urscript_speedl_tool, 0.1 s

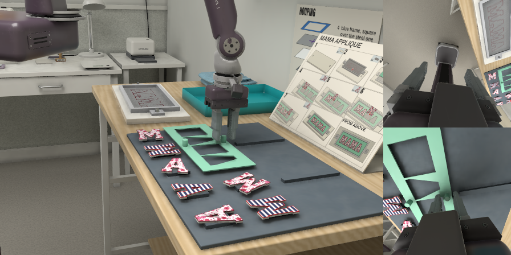R 92 347 991, 0 100 0, 94 0 35, 30. L -436 58 1331, 0 100 0, 95 0 -31, 94. Base. Camera 386, 1 32 95, 100 -3 0

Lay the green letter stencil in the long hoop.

speedl(in_tool([-0.003, -0.002, 0.004, 0.00, 0.00, 0.00]), a=5) # right
rq_move(254) # right
speedl(in_tool([0.000, 0.000, 0.000, 0.00, 0.00, 0.00]), a=5) # left
rq_move(0) # left
set_base([0.000, 0.000, 0.00])
